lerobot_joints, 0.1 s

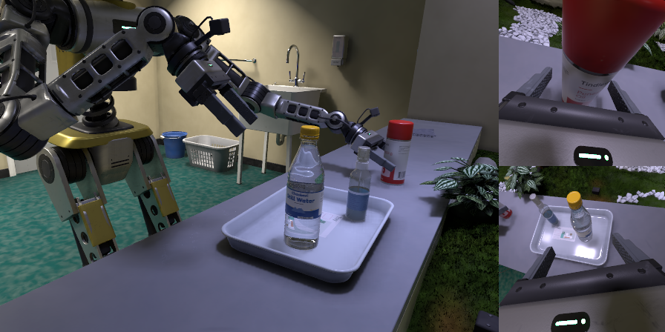R joints 42 28 -33 113 -144 85 21, 538 -113 221, 65 30 -69, 42 -91 0, 108. L joints 37 36 -25 50 -114 20 -26, 682 427 60, 90 -3 -43, -4 -100 0, 106. Torso joints 386. Camera 890 -602 321, -54 79 -28, 82 58 3
{"right_j1.pos": 41.9, "right_j2.pos": 27.8, "right_j3.pos": -32.9, "right_j4.pos": 113.4, "right_j5.pos": -144.1, "right_j6.pos": 84.6, "right_j7.pos": 21.3, "right_grip.pos": 98, "left_j1.pos": 37.4, "left_j2.pos": 35.6, "left_j3.pos": -24.6, "left_j4.pos": 50.3, "left_j5.pos": -113.8, "left_j6.pos": 19.6, "left_j7.pos": -26.0, "left_grip.pos": 96, "t1.pos": 385.6}

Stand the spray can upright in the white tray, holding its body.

{"right_j1.pos": 41.9, "right_j2.pos": 27.8, "right_j3.pos": -32.9, "right_j4.pos": 113.4, "right_j5.pos": -144.0, "right_j6.pos": 84.6, "right_j7.pos": 21.2, "right_grip.pos": 98, "left_j1.pos": 38.4, "left_j2.pos": 35.0, "left_j3.pos": -25.0, "left_j4.pos": 48.5, "left_j5.pos": -112.0, "left_j6.pos": 19.3, "left_j7.pos": -28.1, "left_grip.pos": 69, "t1.pos": 385.6}
